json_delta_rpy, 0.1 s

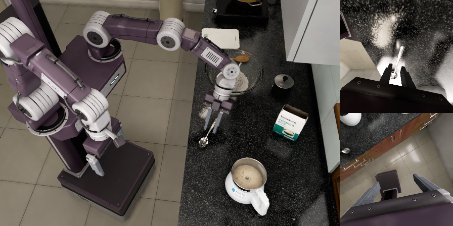R 358 -229 256, 0 0 -100, 0 -100 0, 110. L 559 139 27, -2 -52 -85, 100 -3 0, 28. Camera 758 -548 1135, -28 50 -82, 89 45 -4

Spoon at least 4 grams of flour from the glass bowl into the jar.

{}
